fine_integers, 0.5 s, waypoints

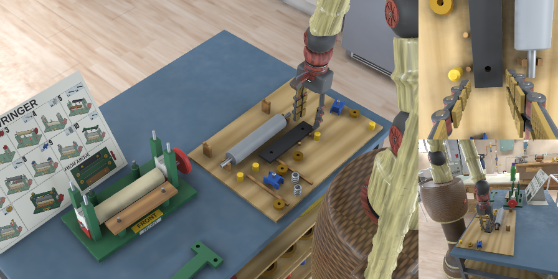R 480 -269 912, 0 5 -100, 100 1 0, 50. Base. Camera -245 782 2110, 52 -47 -71, -70 -71 -4
47985,-26910,91222,-21863,-22000,-552,4996,0,0,0

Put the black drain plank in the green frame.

47919,-26946,89181,-21877,-22024,-562,4997,-6,-10,1
